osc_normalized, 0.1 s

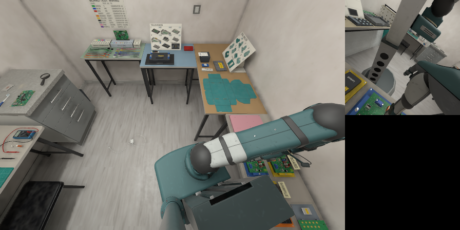R -27 -389 950, -13 3 -99, 33 94 -1, 72, tips 15 -12 123, 16 105 124, 6 43 75. Base. Camera 6 151 1683, 51 -18 -84, -32 -95 0

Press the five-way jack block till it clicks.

[0.003, 0.024, 0.004, 0.000, 0.000, 0.000, -0.49, 0.000, 0.000, 0.000, 0.000, 0.000, 0.000, 0.000, 0.000, 0.000, 0.000, 0.000, 0.000]
